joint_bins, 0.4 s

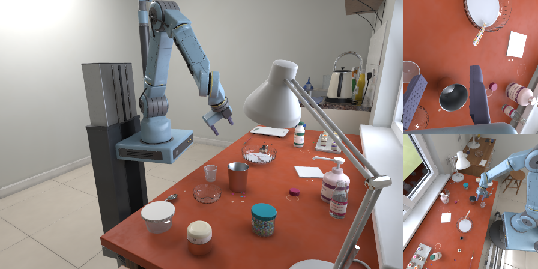R joints 45 24 12 121 27 59 -27, 450 -143 228, 27 53 -80, 75 41 52, 58. Torso joints 502. Base. Camera 603 -1033 446, -27 92 -28, 96 28 -2

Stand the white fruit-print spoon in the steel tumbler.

113 165 130 113 171 150 181 205 128 128 128 128
